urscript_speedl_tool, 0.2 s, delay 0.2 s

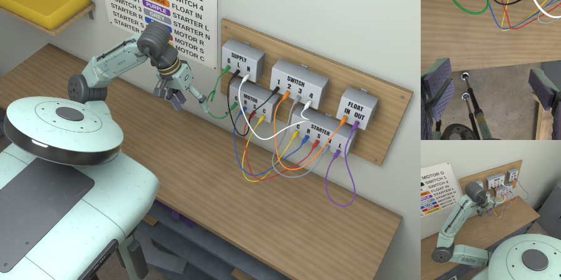R -65 985 945, 36 93 -4, 77 -32 -55, 90. Base. Camera 1410, -1 77 64, 100 1 0

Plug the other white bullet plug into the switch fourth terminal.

speedl(in_tool([-0.085, -0.188, 0.087, 0.22, 0.02, 0.02]), a=5)
rq_move(64)
set_base([0.000, 0.000, 0.00])
